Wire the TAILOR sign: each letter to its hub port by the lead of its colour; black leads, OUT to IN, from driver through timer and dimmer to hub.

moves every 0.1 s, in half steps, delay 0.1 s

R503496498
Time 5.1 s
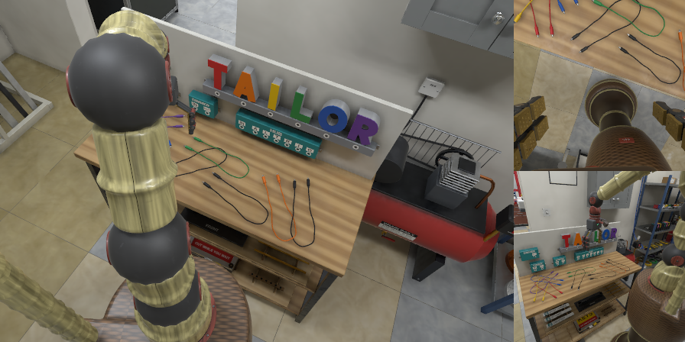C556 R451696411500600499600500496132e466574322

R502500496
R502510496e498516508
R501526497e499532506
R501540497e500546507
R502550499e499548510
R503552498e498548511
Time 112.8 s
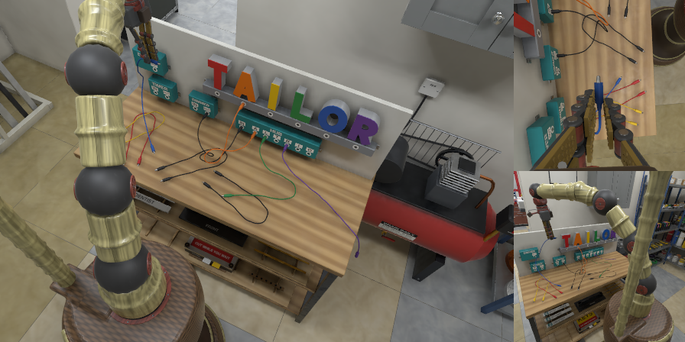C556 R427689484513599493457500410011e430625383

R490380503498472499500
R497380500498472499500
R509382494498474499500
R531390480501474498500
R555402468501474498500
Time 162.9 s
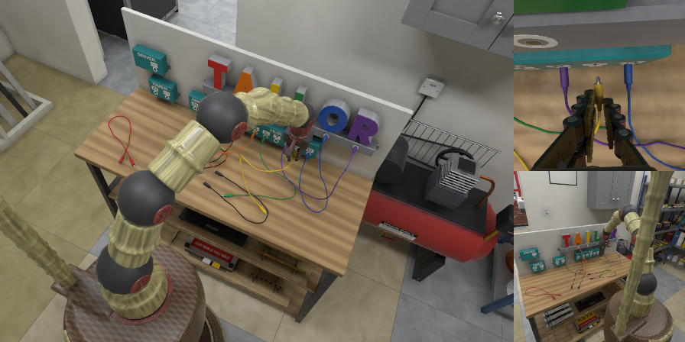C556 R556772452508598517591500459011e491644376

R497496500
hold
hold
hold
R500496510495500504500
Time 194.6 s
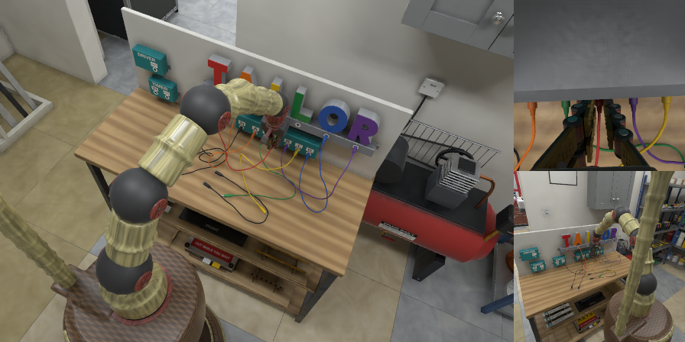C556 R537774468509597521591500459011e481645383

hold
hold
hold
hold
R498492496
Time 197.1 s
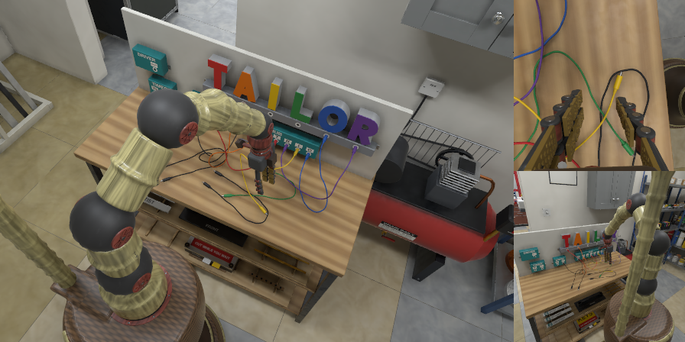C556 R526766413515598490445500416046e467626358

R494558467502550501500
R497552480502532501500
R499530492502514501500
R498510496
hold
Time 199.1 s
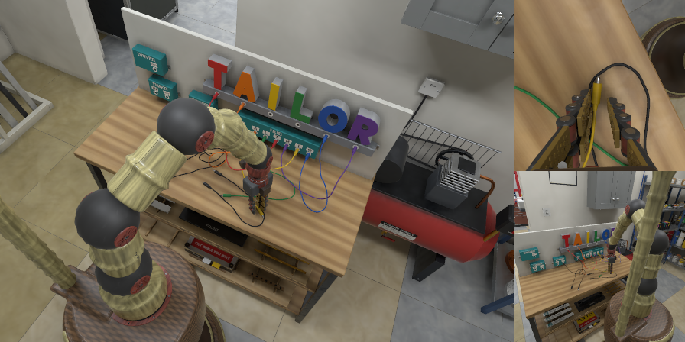C556 R522786404508599491423501437022e474634361

R498506499
hold
hold
R497506498499500502478
hold
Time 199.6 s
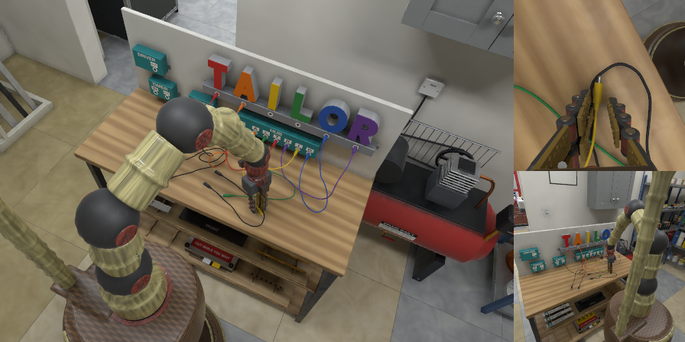C556 R522786404509599490422501437022e474634362

hold
hold
hold
hold
hold
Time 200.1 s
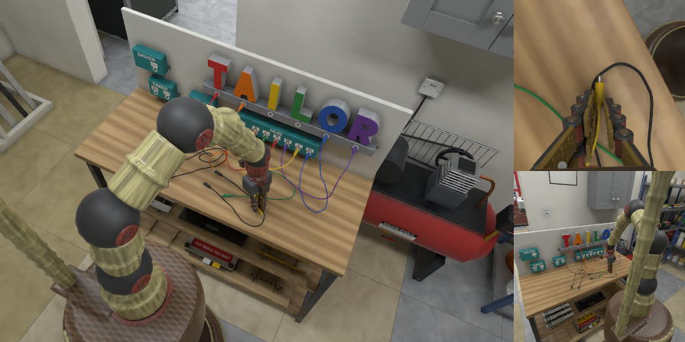C556 R522786405509599491422501437011e474634362

hold
hold
hold
R495480494
R493452495497498500500
R498420503498490499500
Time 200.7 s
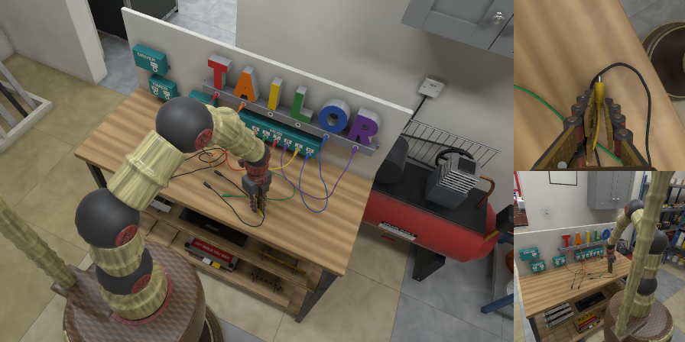C556 R522783404509599490423501437011e472632360

R499404509498478499500
R501406520497458500500
R500418532497442500500
R499432546497432500500
R500442556498430499500
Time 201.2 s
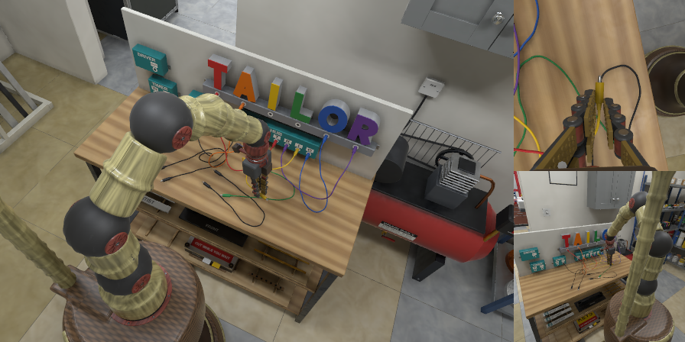C556 R522762411513599493452500412011e464623354

R500452563498430499500
R500460569500432497500
R498466572500432497500
R500468573501432498500
R500470573501430498500
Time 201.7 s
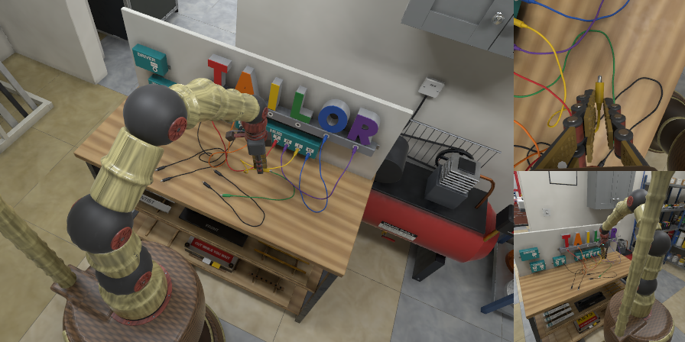C556 R522753427517599500505499400011e462622356

R501468574502430497500
R500468573502430497500
R498468572501430498500
R501470572501432498500
R503472573502432497500
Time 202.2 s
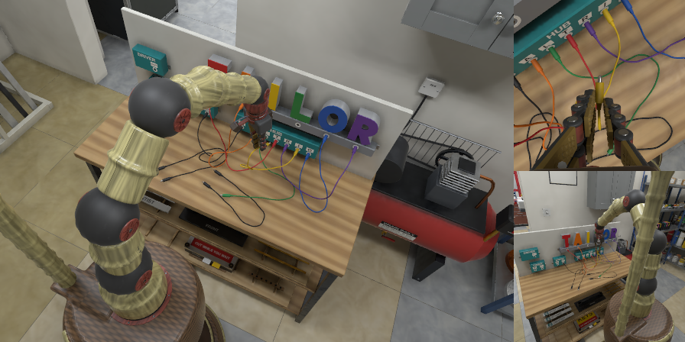C556 R522746446515598510561499421011e463623361

R505476572502434497500
R508478569501440498500
R513484561503458500500
R516490550503478500500
R511494530
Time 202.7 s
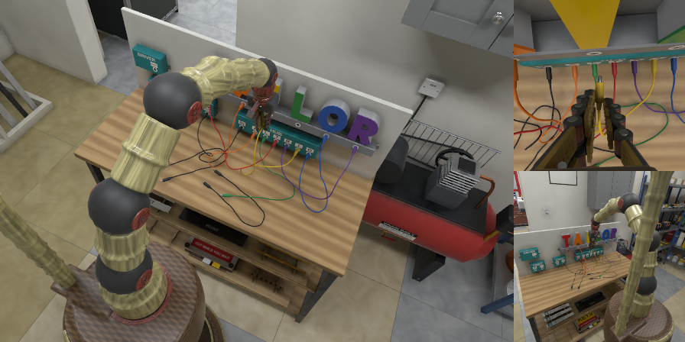C556 R524741464509598517591499458011e468627369

hold
hold
hold
hold
hold
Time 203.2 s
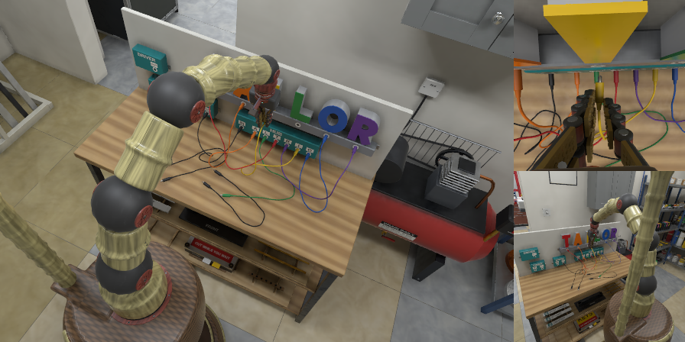C556 R525741466510598518591499459011e469628372

hold
hold
R501496496
hold
hold
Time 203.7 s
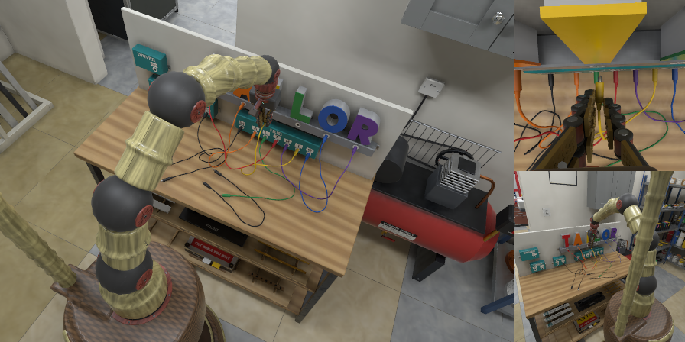C556 R525741466510598518591499459011e469628372

hold
R504498508498492503500
R508498516497484505500
R511498520497486505500
R508496516
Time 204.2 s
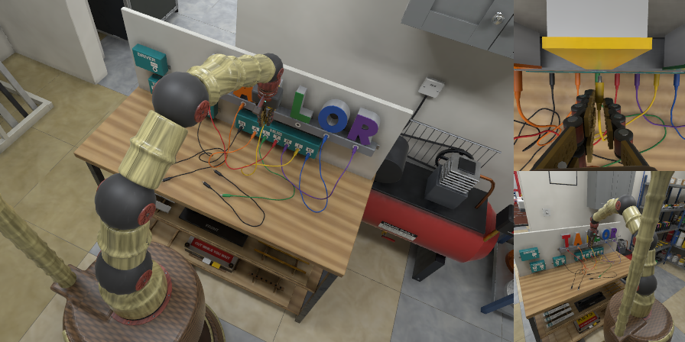C556 R526741468506598516594500465011e471630374

R504494508
R503492507
R503492507
hold
R503492507
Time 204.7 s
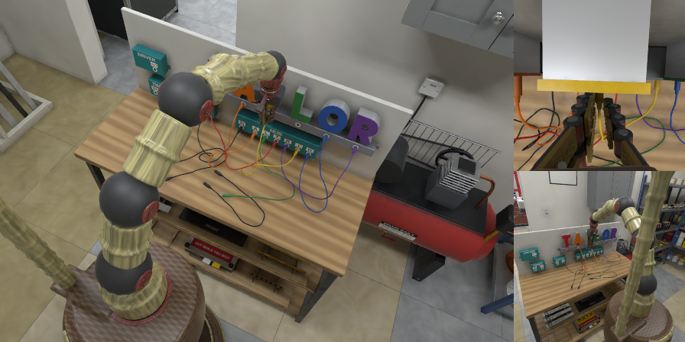C556 R527742470505599515594501466010e473632377

hold
R503492507
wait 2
R501492506502504497500
R501492506502506497500
R503492507505506496500
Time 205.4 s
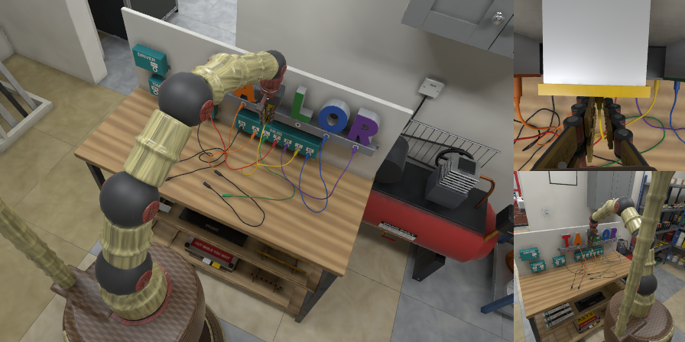C556 R527741470506599514593499464010e472632377

R503492510510502497500
R505490513
R509490519
R509490521
R507490522
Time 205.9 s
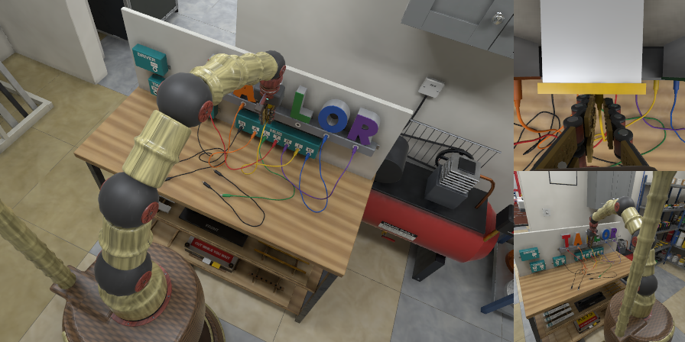C556 R527741470506599516593500464010e472632377

R504496512
R500498503
R499494494500500500500
hold
hold
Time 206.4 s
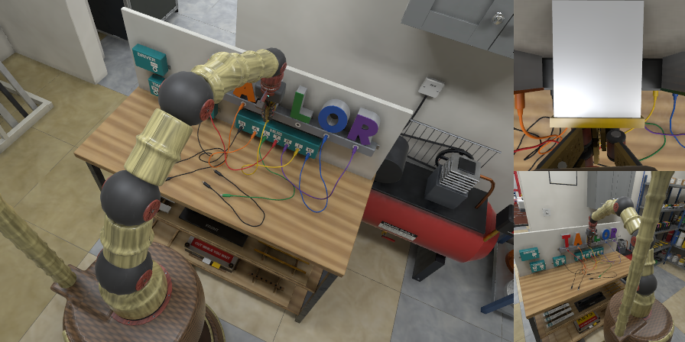C556 R528740473507598517593500464000e473633378

hold
hold
R495490487500506500530
R492486477500510500500
R490480473502508501500
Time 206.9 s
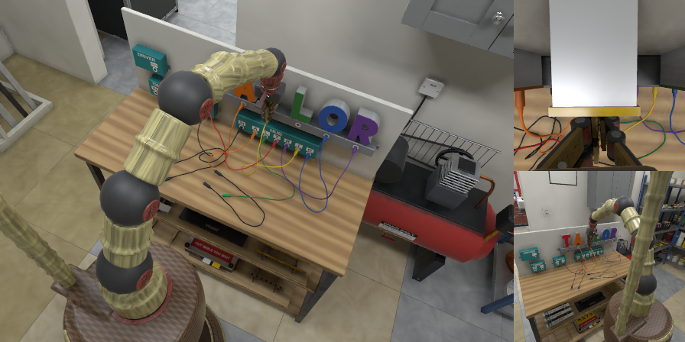C556 R528739471507598516592500461000e471631376

R490480476502504501500
R493486483
R496492492
hold
R500496497
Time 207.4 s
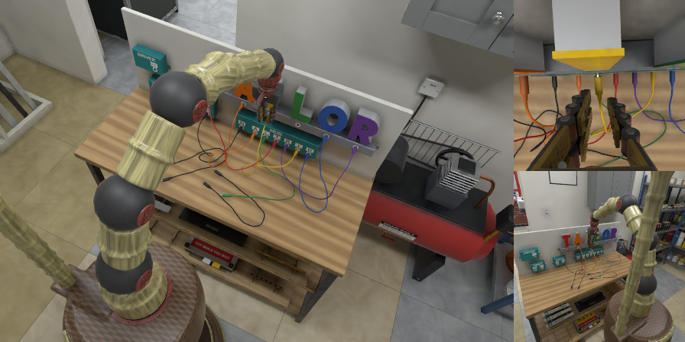C556 R526737468507598517591500459027e470628373

hold
hold
hold
hold
R498496499
hold
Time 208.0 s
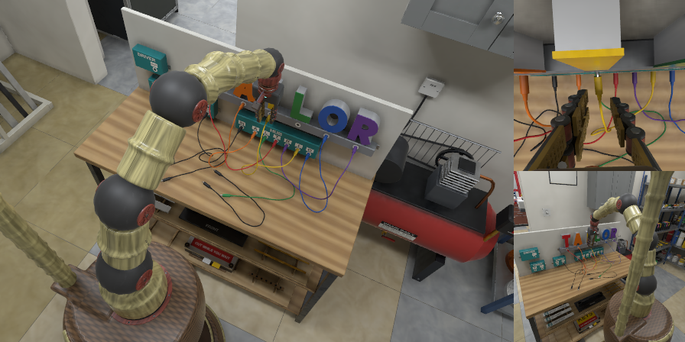C556 R526737468507598517591500459030e470628372

R498496496
hold
hold
hold
R503510502507498497492
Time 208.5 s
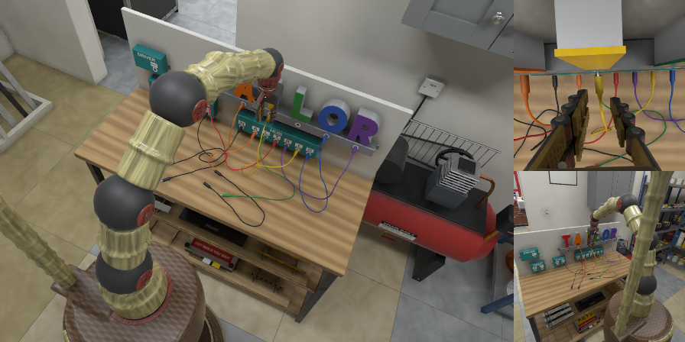C556 R526736468507598517591500459030e470628372

R505522506512496494500
R505528503512496494500
R504522505509498494500
hold
R500504500
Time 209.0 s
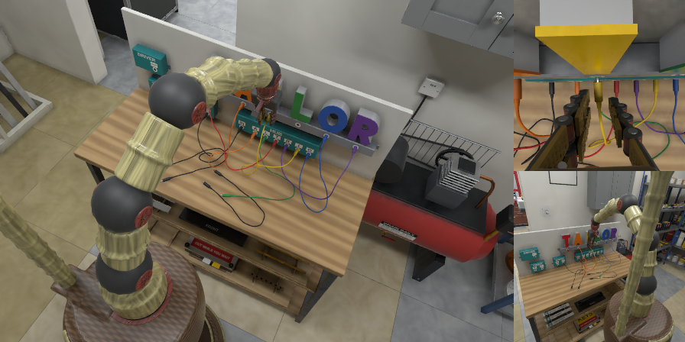C556 R527743469511596524592499461022e469629372

hold
R500496497502500501478
hold
hold
hold
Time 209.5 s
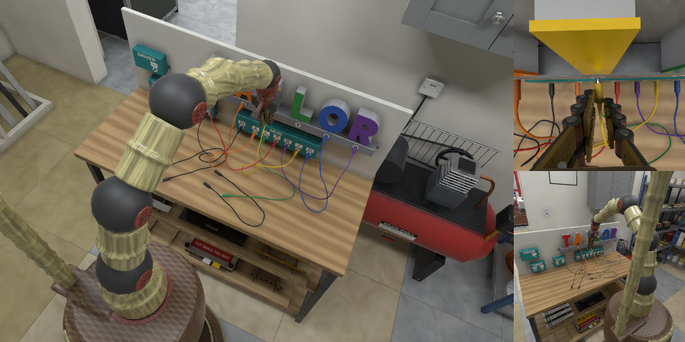C556 R527743469511596525592500461012e470629371

hold
R500496497
hold
hold
R500494497494500501500
R498492496490502503500
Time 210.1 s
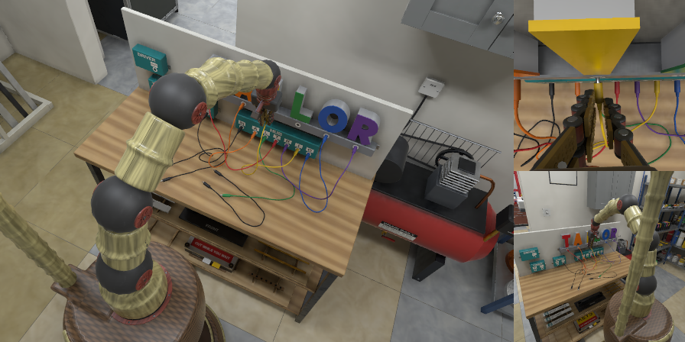C556 R527743469510596525592500461011e469629371

R496492495489502505500
R496494495489502505500
R497494493
hold
hold
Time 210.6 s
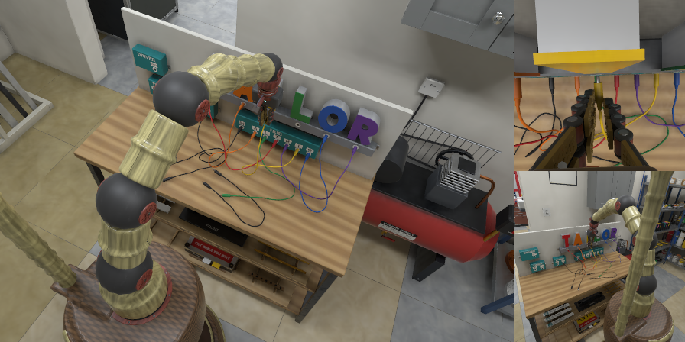C556 R526742469508598516592500460011e471630375

hold
R498498499499502502500
R499500502496504502500
R501500506
R503498510500502500500
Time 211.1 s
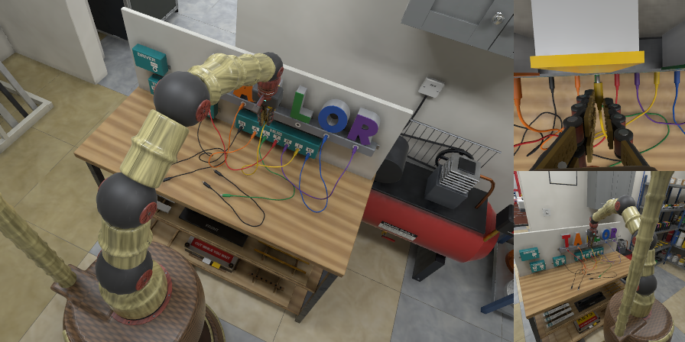C556 R526742469507599515591500459011e471631375

R504494508
R506492509
R505492506504500498500
R505492506507500497500
hold
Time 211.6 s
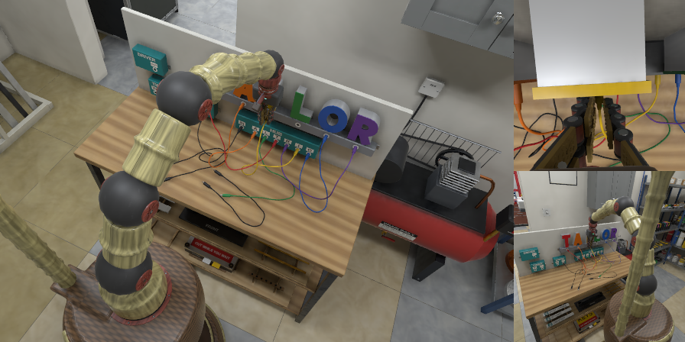C556 R526742470507599514591500458010e472632377

hold
R500494500498496499500
R496496492494494501500
R497496490496494502500
hold
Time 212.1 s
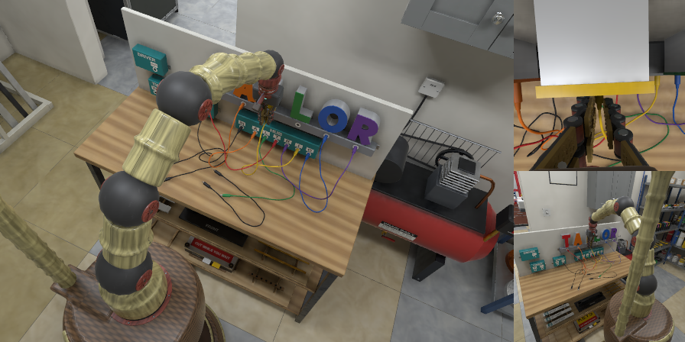C556 R526742470506599513592499460010e472632377

R501496498499498502500
R504496505
R504494508501500498500
R503494507504500498500
R502492504508500496500
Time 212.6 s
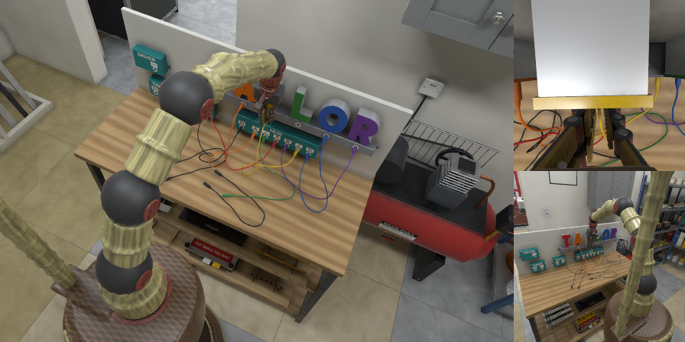C556 R527742470506599512592500461010e472632378

R502490504511500495500
R504488505511500495500
hold
hold
R503496507
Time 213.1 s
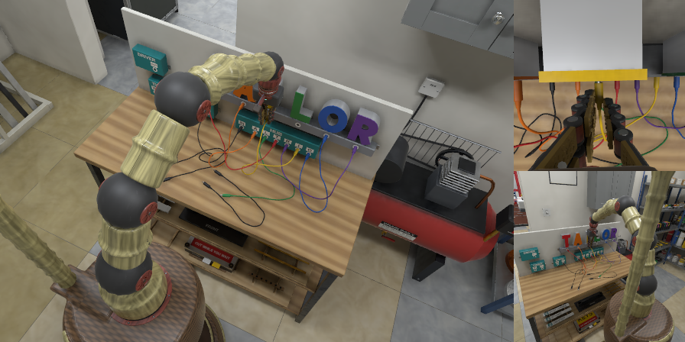C556 R527741470507598517592500461010e471631376

hold
hold
R501498506507500497500
R501498506510502497500
hold
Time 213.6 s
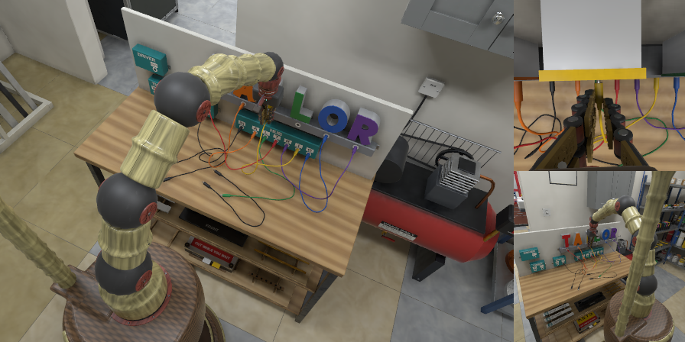C556 R527742470508598519592500461010e471631375

R503496510
R507494515
R508494520
R509494521
R509494521507500497500
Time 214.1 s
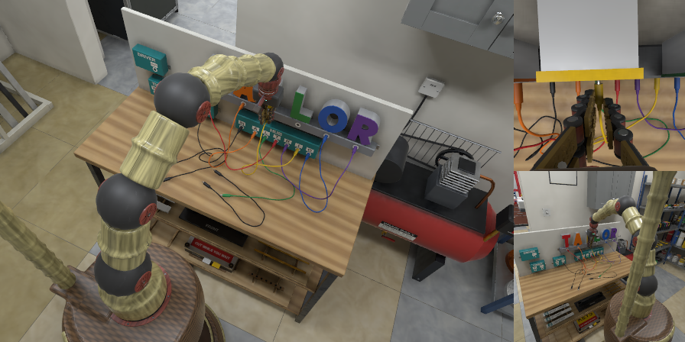C556 R527741471508598519592500460003e472631376

R503502510
R502500504504500498500
R503500507
hold
R503500507503500500500
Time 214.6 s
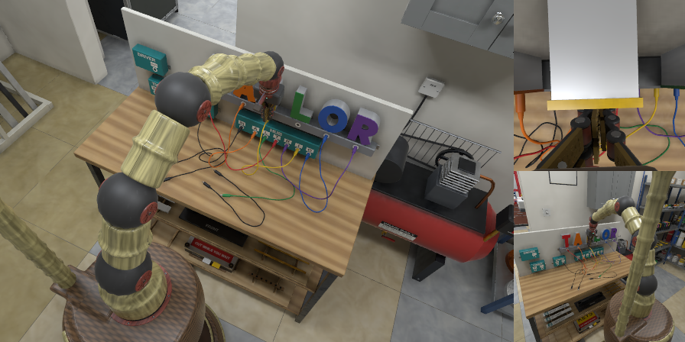C556 R528741473509597521592500460000e472632376

hold
hold
R498492496497502500524
R493486485493504503500
R490478476493502503500
R489476470
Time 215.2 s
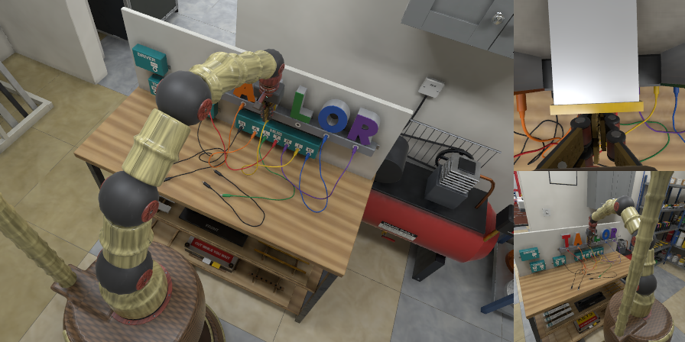C556 R527740473508598518591500459000e472631376

R492478477
R495488487
hold
hold
hold
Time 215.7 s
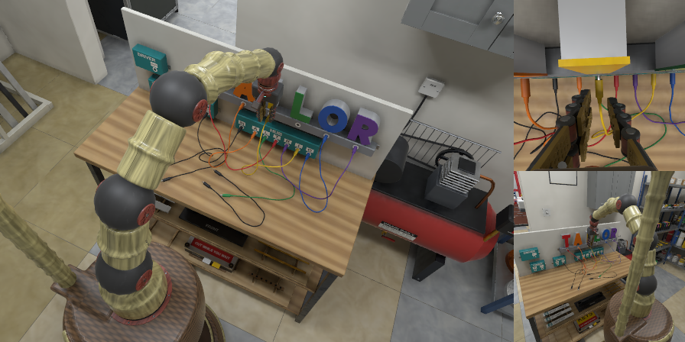C556 R526737469508598517591500459030e470629373

hold
hold
hold
R500510497507502497492
R501522496511502495500
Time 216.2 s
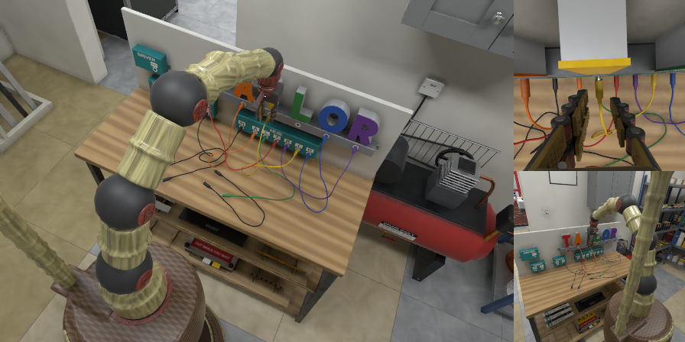C556 R526738469509598519591500459030e470628373

R499526494511502495500
R503518500510502497500
R500512500
R500504500503500500500
hold
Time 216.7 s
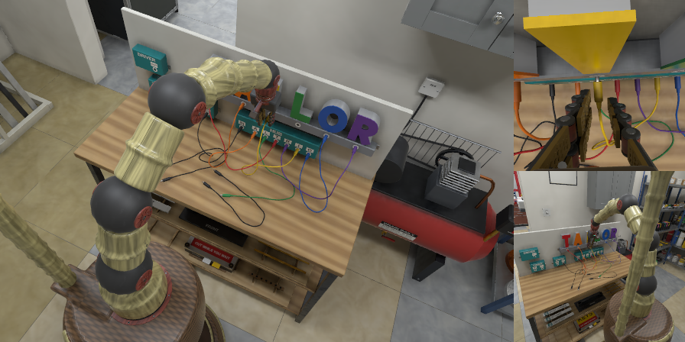C556 R526743469511596525591501457022e469629371

hold
hold
R500496497500500500478
hold
hold
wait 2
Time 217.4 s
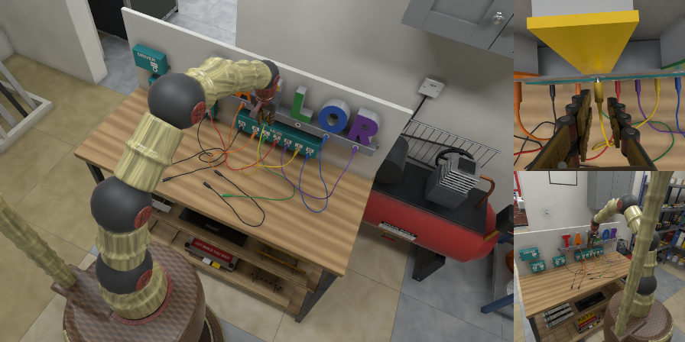C556 R526743469511596525591500458022e469628371

hold
hold
hold
hold
hold
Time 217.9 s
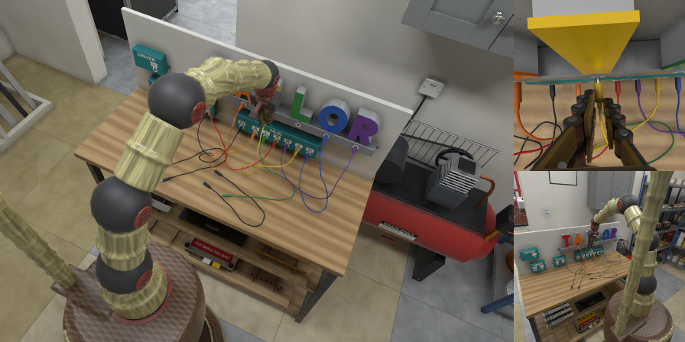C556 R526743469511596525591500458011e469628371

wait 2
R500494497494498501500
R501492496490498503500
R501492496487498505500
R499492494489498505500
R497494493493500503500
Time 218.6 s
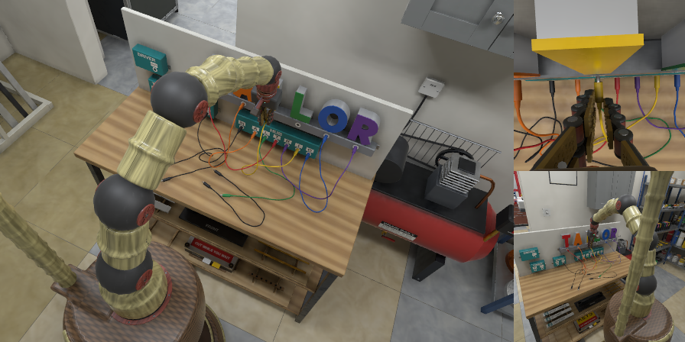C556 R526742469508598518591500459011e471630374

R499496494497500500500
hold
hold
hold
hold
R500498497499500502500
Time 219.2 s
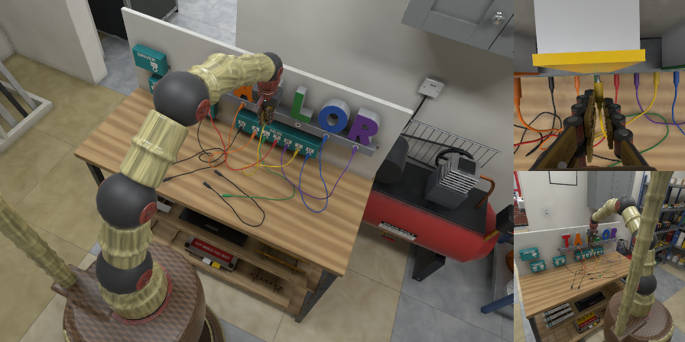C556 R526742469508598516591499459011e471630375

R498498499498500503500
R500498503
R503498510
R504496508
R504494508501500498500
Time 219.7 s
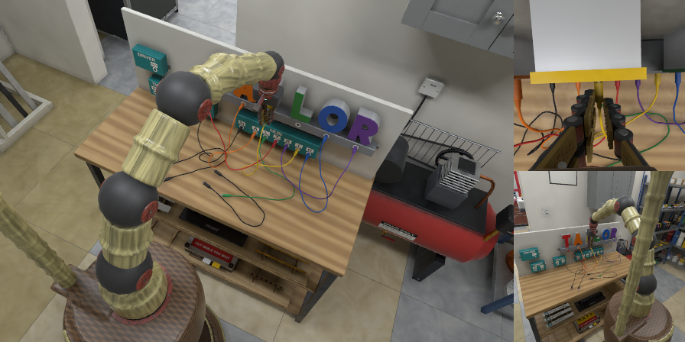C556 R526742469506599515591500459011e472631376

R504494508504500498500
hold
hold
R500494500500498500500
R496496492497498500500
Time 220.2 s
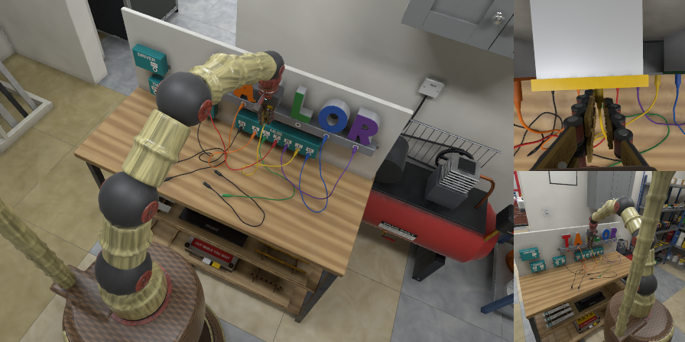C556 R526742470506599515591500459010e472632377

R495498489
R496498492
R500496497
R504496505
R506496509503498500500
